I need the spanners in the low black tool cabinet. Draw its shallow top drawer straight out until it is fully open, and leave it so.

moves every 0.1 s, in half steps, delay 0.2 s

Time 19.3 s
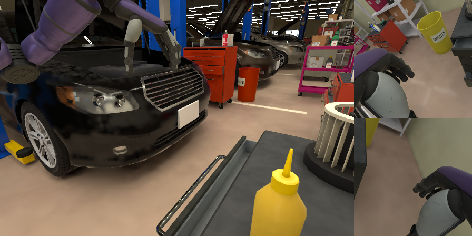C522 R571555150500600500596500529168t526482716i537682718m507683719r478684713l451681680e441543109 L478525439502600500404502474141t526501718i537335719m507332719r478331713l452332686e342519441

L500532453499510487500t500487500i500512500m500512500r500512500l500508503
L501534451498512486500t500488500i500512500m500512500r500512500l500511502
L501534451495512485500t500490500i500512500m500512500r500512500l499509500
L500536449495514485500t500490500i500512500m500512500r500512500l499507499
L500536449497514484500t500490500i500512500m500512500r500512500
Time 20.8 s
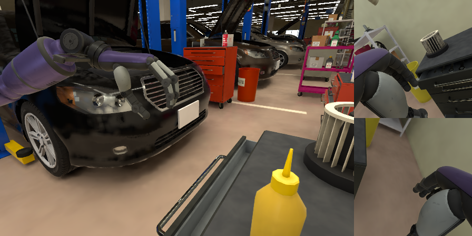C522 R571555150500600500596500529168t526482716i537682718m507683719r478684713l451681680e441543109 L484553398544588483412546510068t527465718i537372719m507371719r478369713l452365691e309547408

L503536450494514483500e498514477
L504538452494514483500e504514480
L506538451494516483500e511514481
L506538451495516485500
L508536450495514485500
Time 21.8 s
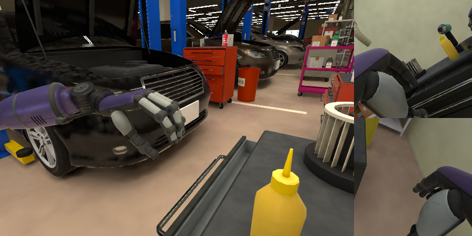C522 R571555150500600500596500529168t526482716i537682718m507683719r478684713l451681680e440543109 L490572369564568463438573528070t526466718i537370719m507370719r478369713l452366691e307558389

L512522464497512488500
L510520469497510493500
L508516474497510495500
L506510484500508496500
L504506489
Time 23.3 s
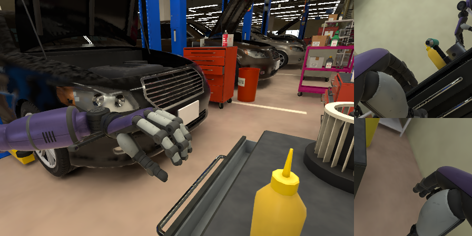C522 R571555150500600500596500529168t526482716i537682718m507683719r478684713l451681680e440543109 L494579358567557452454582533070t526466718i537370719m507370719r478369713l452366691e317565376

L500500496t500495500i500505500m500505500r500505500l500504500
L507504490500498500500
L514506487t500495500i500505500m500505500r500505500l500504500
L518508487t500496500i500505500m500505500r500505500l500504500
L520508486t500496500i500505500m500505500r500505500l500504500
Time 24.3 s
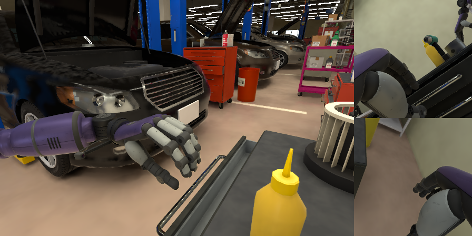C522 R571555150500600500596500529168t526482716i537682718m507683719r478684713l451681680e440543109 L502583352567557453453582533047t527456718i536383719m507383719r478382713l452376691e325567373

L517508485t500495500i500505500m500505500r500505500l500505500
L516508486t500495500i500505500m500505500r500505500l500505500
L513506490t500495500i500505500m500505500r500505500l500506500
L510506493t500495500i500505500m500505500r500505500l500506500
L508504494t500495500i500505500m500505500r500505500l500506500
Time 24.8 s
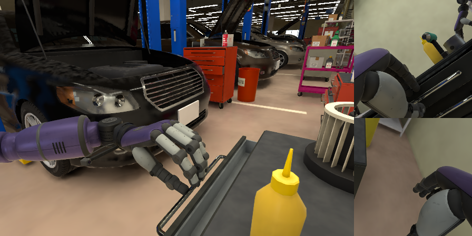C522 R571555150500600500596500529168t526482716i537682718m507683719r478684713l451681680e440543109 L507586348567557453453582533032t526449718i536391720m507390719r478390713l452384691e330568370

L506504495t500495500i500505500m500505500r500505500l500506500
L503502496t500495500i500506500m500505500r500505500l500506500
L501502497t500495500i500506500m500505500r500505500l500506500
L501502497t500495500i500506500m500505500r500505500l500506500
L501504497t500495500i500506500m500505500r500505500l500506500
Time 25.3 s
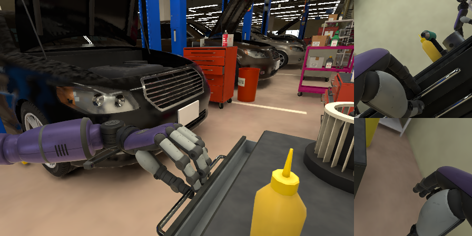C522 R571555150500600500596500529168t526482716i537682718m507683719r478684713l451681680e440543109 L509587347567557453453582533016t527441718i536399720m507398719r478398713l452394691e331568369

L501504497t499495500i500506500m500505500r500505500l500506500
L501502497t499495500i500506500m500505500r500505500l500506500
L501502497t500494500m500505500r500501500
L501504497t501494498i500504498m500501499r500502499l500505500
Lt502482494i499509496m500502498r500503499
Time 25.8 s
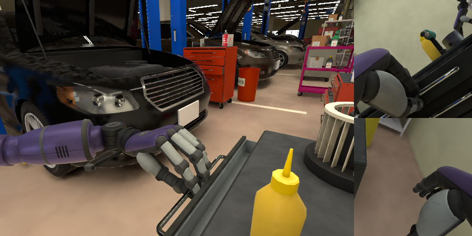C522 R571555150500600500596500529168t526482716i537682718m507683719r478684713l451681680e440543109 L510589347567557453453582533003t526435718i537407720m507406720r478404713l452403692e332569368

Lt503472489i499515493m500505496r500505498
Lt503470488i499517493m500506497r501505498
Li499517493m500507497r501506498l500502500
L496498502
L490498507
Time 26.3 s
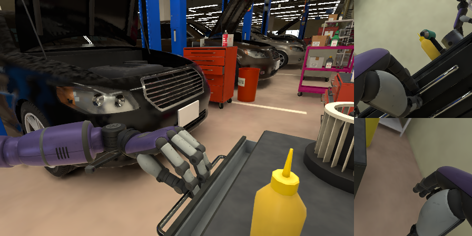C522 R571555150500600500596500529168t526482716i537682718m507683719r478684713l451681680e440543109 L510589346568556453454583533000t526431717i537408719m507408718r478404713l452407692e333569367

L478498515
L460498528
L444498537
L433498545e461490529
L426498550
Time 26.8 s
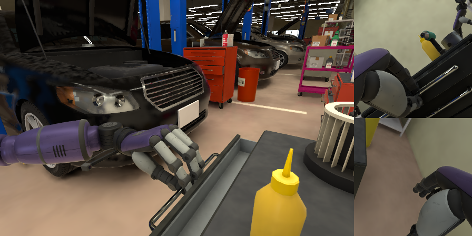C522 R571555150500600500596500529168t526482716i537682718m507683719r478684713l451681680e440543109 L505589351568557453454582533000t527431717i537408719m507408718r478404713l452408692e329568368

L423498552
L424498551m501505498r501506497
L424498551
L424498551
L424498551e464480532
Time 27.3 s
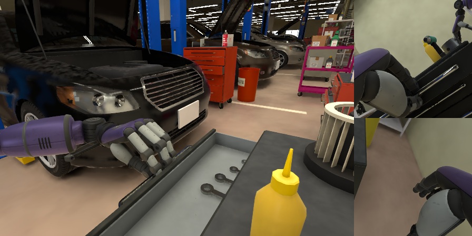C522 R571555150500600500596501529168t526482716i537682718m507683719r478684713l451681680e441543109 L483589366568556454454583533000t527431717i537408719m507408718r478404713l452408692e310565373

L424498551
L426498550
L431498546
L440498541
L446498536
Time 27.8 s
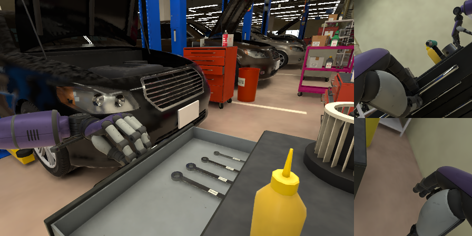C522 R571555150500600500596500529168t526482716i537682718m507683719r478684713l451681680e441543109 L464589379568556454454583533000t527431717i537408719m508408718r478404713l452408692e298560375

L457498527
L467498520
L476498515e498490525
L479496512
L483496510
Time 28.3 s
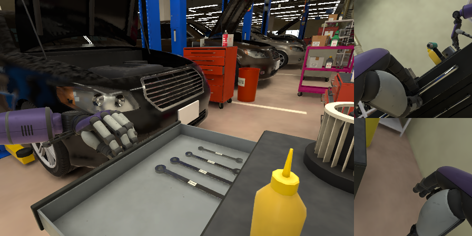C522 R571555150500600500596500529168t526482716i537682718m507683719r478684713l451681680e441543109 L452589387568556453454583533000t527431717i537408719m508408718r478404713l452408692e290556377

L486498507
L487498506
L485496509
Lt503471489m500506497r500504498
hold
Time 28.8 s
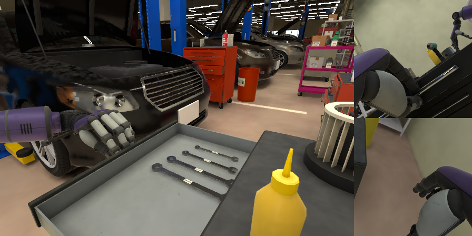C522 R571555150500600500596500529168t526482716i537682718m507683719r478684713l451681680e440543109 L450589389568557453454582533000t527430716i537407719m508407719r478404713l452408692e289556378

hold
L491496504t501486495i499509497m500504498r501503499
L494496501t500501500i500501500m500501500r500501500
L492492502t500502500i500499500m500499500r500499500l500499500
L490490502t500500499i500501500r500501500
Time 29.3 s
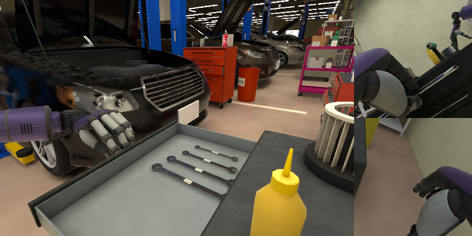C522 R571555150500600500596500529168t526482716i537682718m507683719r478684713l451681680e440543109 L450589389567557453454582533000t526431717i537406720m507407719r478402713l452408692e289555379

L489486505t500500499i500500499m500499499r500499500l500498500
L488484508t501498499i500501499m500501499r500500499l500499500
L485478509t501506500i500491499m501491500r500489500l500488500
L480472514t501502500m501493499r501495500l498488500
L473466517t500511499i500485499m500485499r501489500l500487500
